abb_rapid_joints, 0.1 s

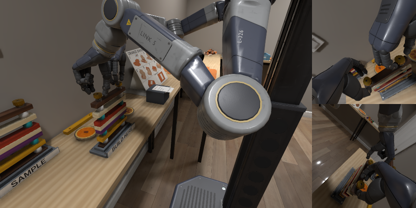R joints -9 69 -66 59 81 -68 -38, 460 196 227, 0 0 -100, -11 99 0, 34, tips 15 22 124, 24 72 125, 6 71 125, -10 40 66, -21 39 60. L joints 81 47 -76 114 40 -81 17, 459 316 227, 0 0 -100, -100 -1 0, 37, tips 15 -21 124, 24 -72 125, 7 -73 125, -10 -40 66, -21 -39 59. Torso joints 740. Base. Camera 131 685 412, 31 -84 -44, -94 -35 2
T_ROB_R: MoveAbsJ [-9.1,68.8,-66.1,58.7,81.3,-67.7,-37.7], vmax, fine, tool0;
T_ROB_R: g_MoveTo 34.1;
T_ROB_R: Set_thumb [15.2,22.3,124.2];
T_ROB_R: Set_index [23.7,71.5,125.2];
T_ROB_R: Set_middle [6.1,71.3,125.3];
T_ROB_R: Set_ring [-9.8,40.1,66.0];
T_ROB_R: Set_little [-21.3,39.2,59.8];
T_ROB_L: MoveAbsJ [80.7,46.6,-75.7,113.8,40.5,-80.6,16.8], vmax, fine, tool0;
T_ROB_L: g_MoveTo 37.0;
T_ROB_L: Set_thumb [15.1,-20.5,124.5];
T_ROB_L: Set_index [24.3,-72.4,125.1];
T_ROB_L: Set_middle [6.5,-72.7,125.0];
T_ROB_L: Set_ring [-10.3,-40.1,65.8];
T_ROB_L: Set_little [-21.3,-38.8,59.4];
Set_torso [740.4];
Set_base [0.0,0.0,0.0];

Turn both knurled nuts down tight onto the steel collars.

T_ROB_R: MoveAbsJ [-9.2,67.8,-66.3,58.3,80.8,-66.9,-38.4], vmax, fine, tool0;
T_ROB_R: g_MoveTo 34.4;
T_ROB_R: Set_thumb [15.0,21.9,123.9];
T_ROB_R: Set_middle [6.6,71.5,124.8];
T_ROB_R: Set_ring [-10.1,40.1,66.5];
T_ROB_R: Set_little [-20.7,38.8,59.9];
T_ROB_L: MoveAbsJ [81.5,45.3,-76.9,113.2,39.2,-79.4,16.0], vmax, fine, tool0;
T_ROB_L: g_MoveTo 36.9;
T_ROB_L: Set_thumb [15.0,-20.6,124.5];
T_ROB_L: Set_index [24.2,-72.4,125.0];
T_ROB_L: Set_middle [6.5,-73.2,125.0];
T_ROB_L: Set_ring [-10.4,-39.7,65.1];
T_ROB_L: Set_little [-20.8,-38.8,59.5];
Set_base [-0.1,-0.2,0.0];
